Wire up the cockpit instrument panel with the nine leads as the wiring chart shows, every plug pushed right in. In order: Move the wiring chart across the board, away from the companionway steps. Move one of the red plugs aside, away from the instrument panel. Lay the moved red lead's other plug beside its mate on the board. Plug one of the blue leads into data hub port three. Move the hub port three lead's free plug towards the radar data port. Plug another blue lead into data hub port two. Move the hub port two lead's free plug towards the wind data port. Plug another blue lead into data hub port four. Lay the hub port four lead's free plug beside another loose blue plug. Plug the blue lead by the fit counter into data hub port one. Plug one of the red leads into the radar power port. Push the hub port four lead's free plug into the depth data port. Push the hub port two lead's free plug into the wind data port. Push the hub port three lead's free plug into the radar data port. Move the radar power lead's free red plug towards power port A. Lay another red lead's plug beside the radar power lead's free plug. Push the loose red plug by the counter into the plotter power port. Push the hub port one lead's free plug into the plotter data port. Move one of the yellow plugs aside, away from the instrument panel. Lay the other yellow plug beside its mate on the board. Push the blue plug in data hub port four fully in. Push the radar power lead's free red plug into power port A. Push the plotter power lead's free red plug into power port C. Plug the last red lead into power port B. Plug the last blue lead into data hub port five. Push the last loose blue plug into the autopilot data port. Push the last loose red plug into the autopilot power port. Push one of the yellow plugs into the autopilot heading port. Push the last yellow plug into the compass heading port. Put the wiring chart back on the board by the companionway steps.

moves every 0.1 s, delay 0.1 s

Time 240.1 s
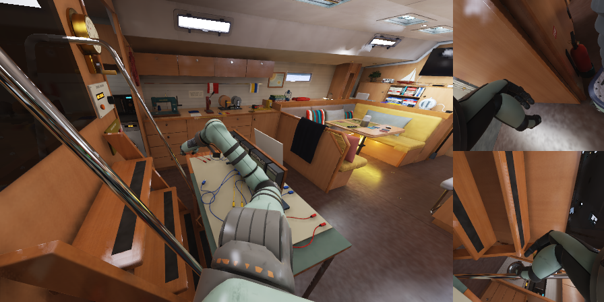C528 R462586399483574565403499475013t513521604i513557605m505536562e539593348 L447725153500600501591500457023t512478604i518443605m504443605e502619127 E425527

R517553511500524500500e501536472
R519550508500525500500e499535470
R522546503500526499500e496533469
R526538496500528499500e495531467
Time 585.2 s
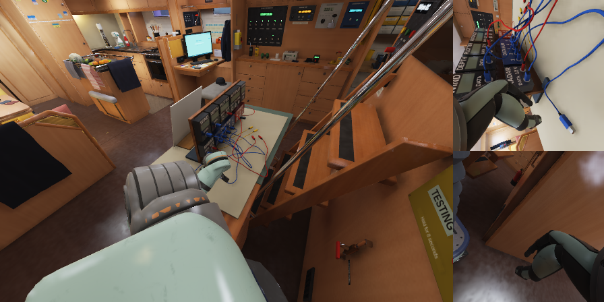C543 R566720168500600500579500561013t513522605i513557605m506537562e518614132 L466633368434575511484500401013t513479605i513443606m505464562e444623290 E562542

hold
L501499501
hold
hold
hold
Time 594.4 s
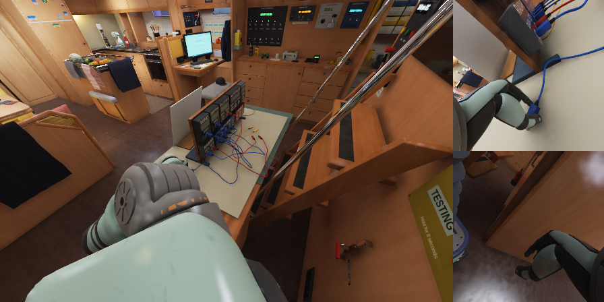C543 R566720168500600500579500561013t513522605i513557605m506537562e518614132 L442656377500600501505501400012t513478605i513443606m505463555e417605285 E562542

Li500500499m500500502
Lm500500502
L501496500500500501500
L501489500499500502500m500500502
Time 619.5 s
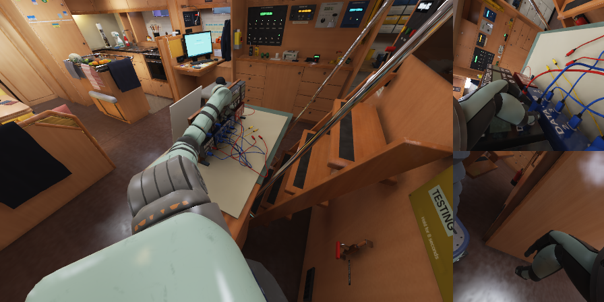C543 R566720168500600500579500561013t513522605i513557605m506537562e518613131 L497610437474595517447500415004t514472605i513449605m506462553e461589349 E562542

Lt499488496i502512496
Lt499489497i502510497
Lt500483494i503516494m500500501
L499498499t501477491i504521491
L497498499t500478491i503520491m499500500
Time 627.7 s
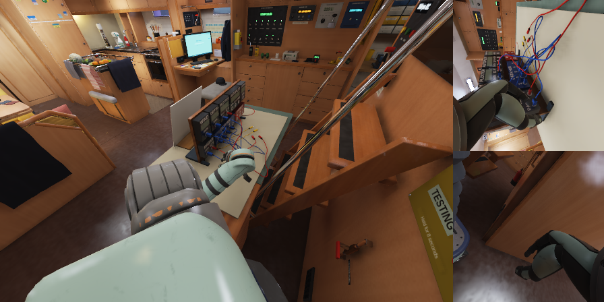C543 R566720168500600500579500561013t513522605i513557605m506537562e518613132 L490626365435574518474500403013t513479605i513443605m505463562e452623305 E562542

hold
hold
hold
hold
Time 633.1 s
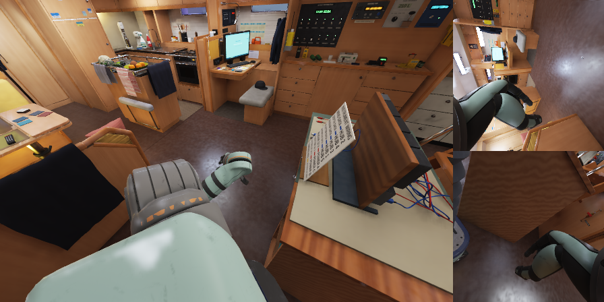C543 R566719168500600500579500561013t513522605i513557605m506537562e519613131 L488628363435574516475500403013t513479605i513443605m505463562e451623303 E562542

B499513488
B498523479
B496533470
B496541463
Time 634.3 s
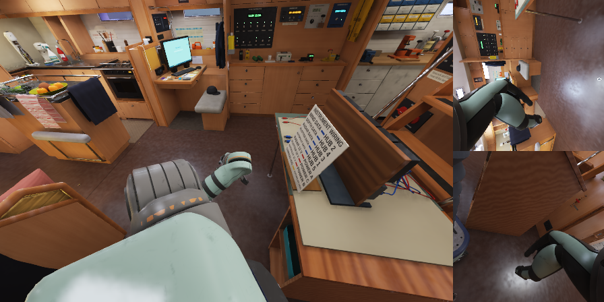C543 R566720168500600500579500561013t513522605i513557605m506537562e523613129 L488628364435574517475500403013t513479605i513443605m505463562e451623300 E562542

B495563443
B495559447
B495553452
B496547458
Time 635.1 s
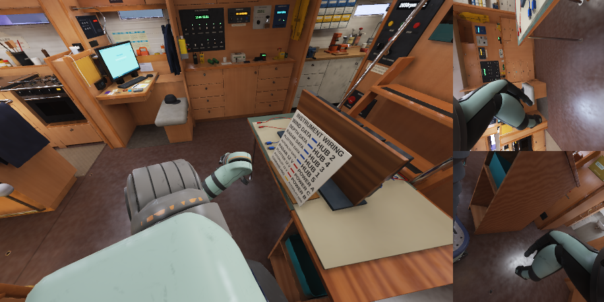C543 R566719167500600500579500561013t513522605i513557605m506537562e519613130 L488628363435574516475500403013t513478605i513443605m505463562e451623302 E562542

B500505496
B500503499
B500506498
B500510496
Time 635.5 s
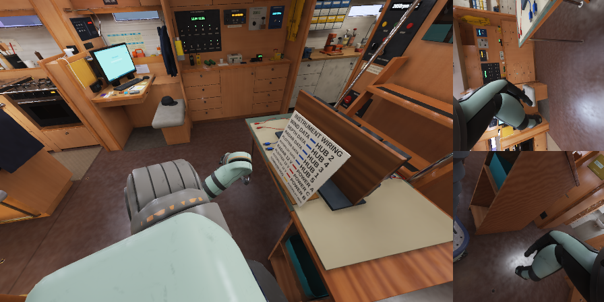C543 R565720168500600500579500561013t513522605i513557605m506537562e518613132 L487628364435574517475500403013t513479605i513443605m505463562e450623304 E562542

B499515495
B499519494
B499523492
B499527490
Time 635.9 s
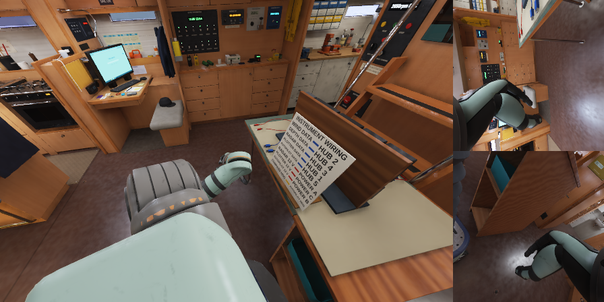C543 R566720168500600500579500561013t513522605i513557605m506537562e519613131 L487628364435574517475500403013t513479605i513443605m505463562e450623302 E562542

B499530489
B499534487
B499538486
B498542485
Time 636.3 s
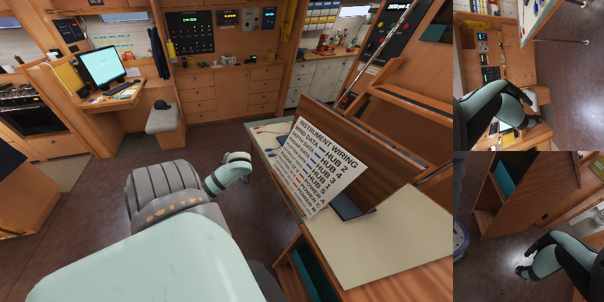C543 R565720168500600500579500561013t513522605i513557605m506537562e519614131 L487628364435574517475500403013t513479605i513443605m505463562e450623302 E562542

B498545484
B499548482
B499551481
B498554480
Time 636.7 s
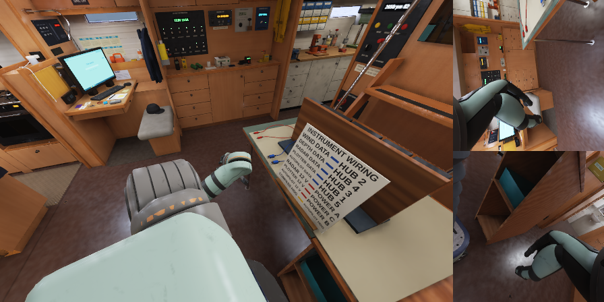C543 R566720168500600500579500561013t513522605i513557605m506537562e520613130 L487628364435574517475500403013t513479605i513443605m505463562e451623301 E562542

B498556480
B498559479
B499562477
B499564476
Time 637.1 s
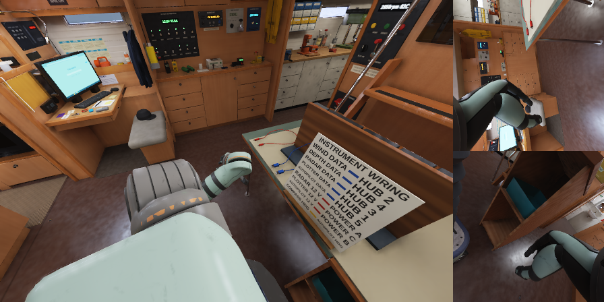C543 R566720168500600500579500561013t513522605i513557605m506537562e518613132 L487628364435574517475500403013t513478605i513443605m505463562e450623304 E562542

B498566476
B498567476
B498569475
B498571474
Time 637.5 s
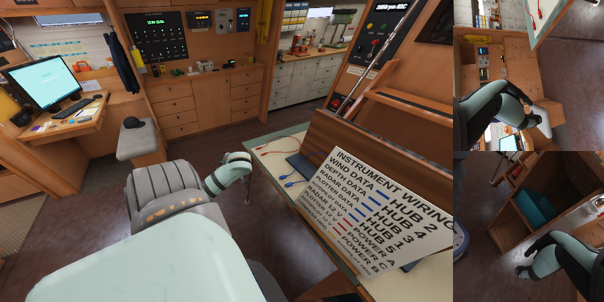C543 R566720168500600500579500561013t513522605i513557605m506537562e521613129 L487628364435574517475500403013t513479605i513443605m505463562e451623300 E562542

B499572474
B499573473
B498574473
B498574473
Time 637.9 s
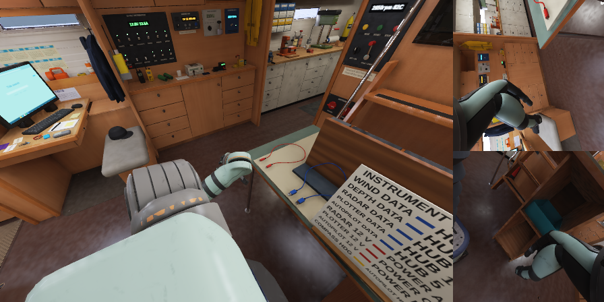C543 R566720168500600500579500561013t513522605i513557605m506537562e521613128 L487628364435574517475500403013t513479605i513443605m505463562e451623299 E562542

B498574473
B498574473
B499574473
B499575473
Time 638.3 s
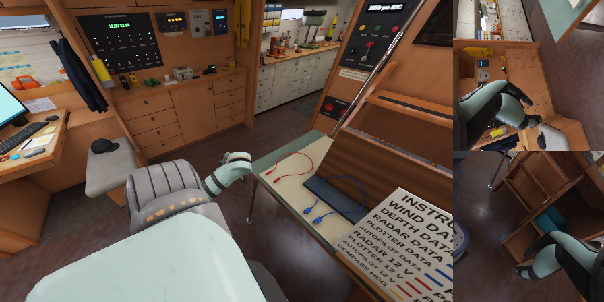C543 R566720168500600500579500561013t513522605i513557605m506537562e521613128 L488628364435574517475500403013t513479605i513443605m505463562e451623299 E562542

B498574473
B498572473
B499572474
B499571474
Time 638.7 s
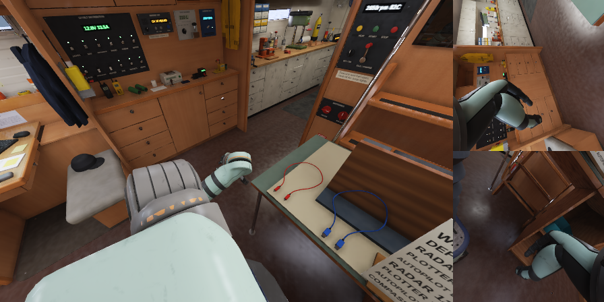C543 R566719168500600500579500561013t513522605i513557605m506537562e521613128 L488628364435574516475500403013t513479605i513443605m505463562e451623299 E562542

B498569475
B498567475
B498565476
B498564477
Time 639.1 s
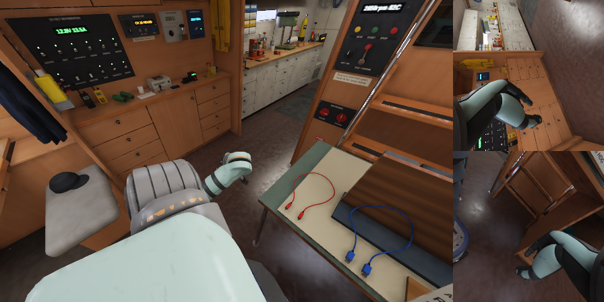C543 R566720168500600500579500561013t513522605i513557605m506537562e518613131 L487628364435574516475500403013t513479605i513443605m505463562e450623303 E562542

B498562478
B499559478
B499556479
B498553481
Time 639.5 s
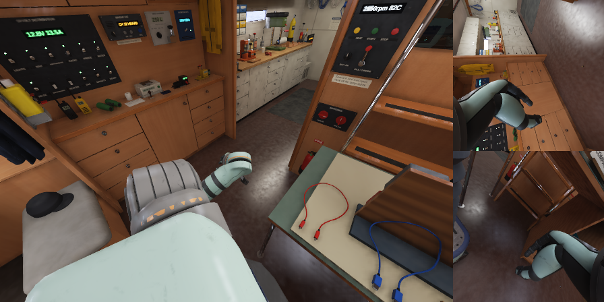C543 R566719168500600500579500561013t513522605i513557605m506537562e518613131 L488628364435574516475500403013t513479605i513443605m505463562e450623303 E562542

B498550482
B499547483
B499544484
B499541485
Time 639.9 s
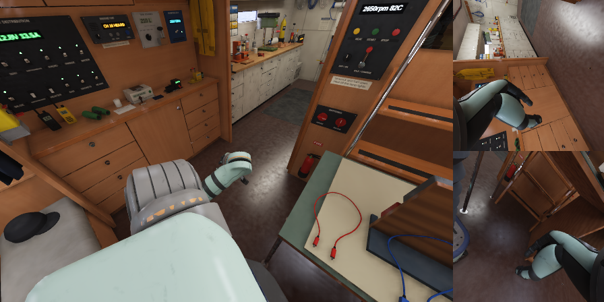C543 R566720168500600500579500561013t513522605i513557605m506537562e520613129 L488628364435574516475500403013t513479605i513443605m505463562e451623301 E562542

B499538486
B499534487
B499530489
B499526491
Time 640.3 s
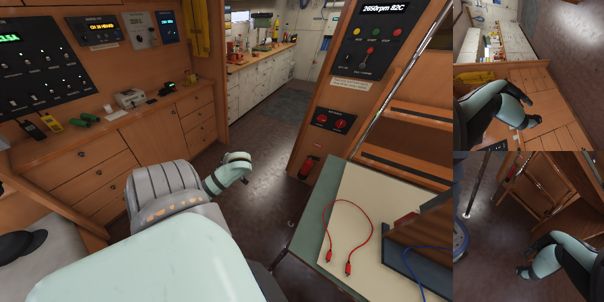C543 R566719168500600500579500561013t513522605i513557605m506537562e518613131 L488628363435574516475500403013t513479605i513443605m505463562e450623303 E562542

B499522492
B499519493
B499515495
B499510496
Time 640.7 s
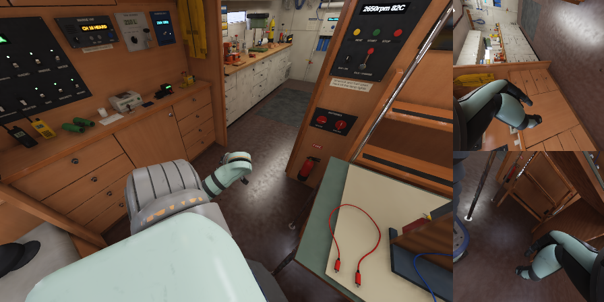C543 R566720168500600500579500561013t513522605i513557605m506537562e518613131 L487628364435574516475500403013t513479605i513443605m505463562e450623303 E562542

B500506497
hold
hold
hold
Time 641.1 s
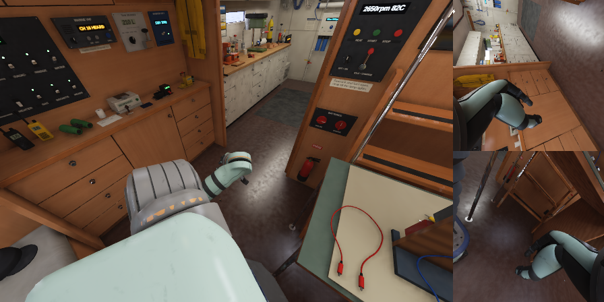C543 R566719168500600500579500561013t513522605i513557605m506537562e518613131 L488628363435574516475500403013t513479605i513443605m505463562e450623303 E562542

hold
hold
hold
E493501
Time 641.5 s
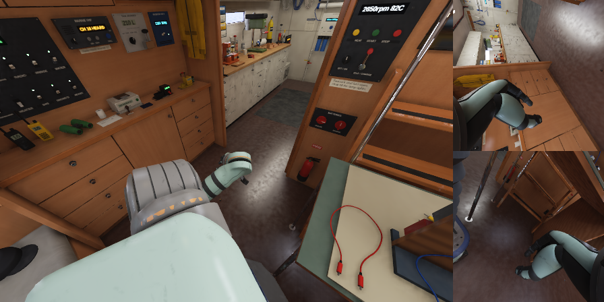C543 R566720168500600500579500561013t513522605i513557605m506537562e518613132 L487628364435574517475500403013t513478605i513443605m505463562e450623303 E562542

E474503
E445505
E413508
E385510
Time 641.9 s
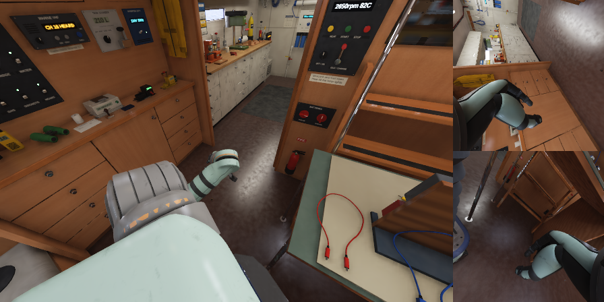C544 R574719178500600500570500571013t513522605i513557605m506537562e531613135 L468628361433574507489500401013t513479605i513443605m505463562e440622296 E554543

E363512
E351513
E349513
E357513
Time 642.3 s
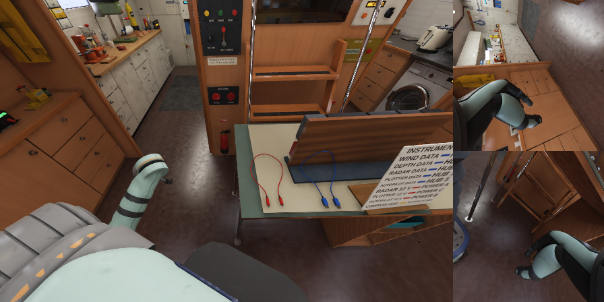C548 R590718229500600500518500598013t513522605i513557605m506537562e579612169 L400626321441574469547500412013t513479605i513443605m505463562e413621251 E520546

E375511
E401509
E434506
hold
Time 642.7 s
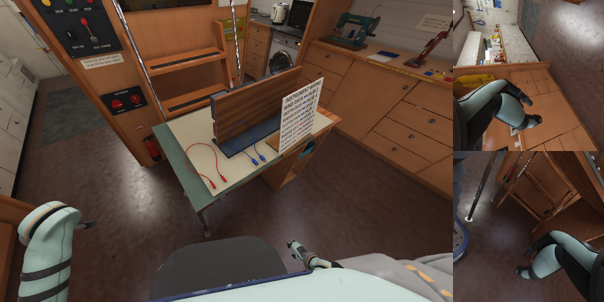C551 R580717272500600500470500595013t513522605i513557605m506537562e598611214 L369625264463574444583500444013t513479605i513443605m505463562e413620208 E492548

hold
hold
hold
hold
hold
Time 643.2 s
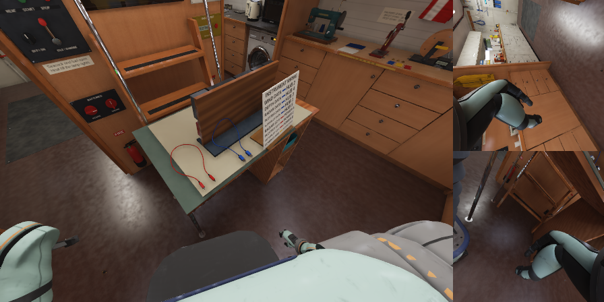C551 R574717281500600500458500591013t513522605i513557605m506537562e599611226 L366625248470574440589500454013t513478605i513443605m505463562e417620198 E485549

hold
L500500501
L500505504500502499500
L501513508501504497500
L503522512502507494500e501499496
L505532517502510492500e503500495
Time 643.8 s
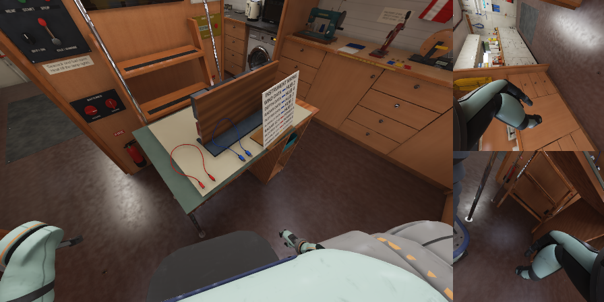C551 R574717281500600500458500591013t513522605i513557605m506537562e599611226 L366630250469576442587497451013t513479605i513443605m505463562e416619197 E485549

L508541520503512490500e501498493
L511549521504514488500e499497491
L516557520505516487500e499496488
L520562516506517487500e499495486
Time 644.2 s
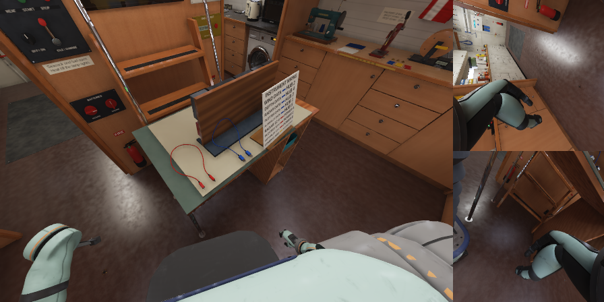C551 R574717281500600500458500591013t513522605i513557605m506537562e599611226 L371650259472582451575487435013t513478605i513443605m505463562e416619195 E485549

L524564512507518486500e500494485
L528565505508519486500e500494485
L532563498509518486500e499493484
L533560491509517486500e498492484
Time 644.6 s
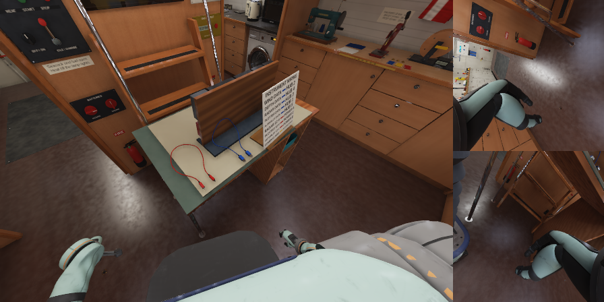C551 R574717281500600500458500591013t513522605i513557605m506537562e599611226 L380676264477590463554481418013t513478605i513443605m505463562e417617190 E485549

L533555484510516487500e499492485
L533549477510515489500
L531542472510513490500
L528534469510511491500
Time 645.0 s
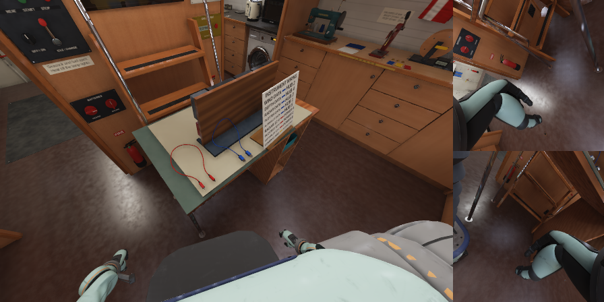C551 R574717281500600500458500591013t513522605i513557605m506537562e599611226 L395701258487597480530484406013t513478605i513443605m505463562e417615184 E485549

L524526468509510492500
L520519470507508494500
L516514472506506495500
L512509477505505496500
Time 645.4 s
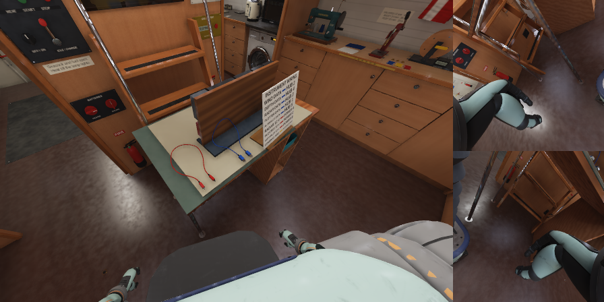C551 R574717281500600500458500591013t513522605i513557605m506537562e599611227 L407714244496600495513495401013t513479605i513443605m505463562e416612179 E485549

L508505483504503497500
L505502490
L502501497501501499500
L500500500
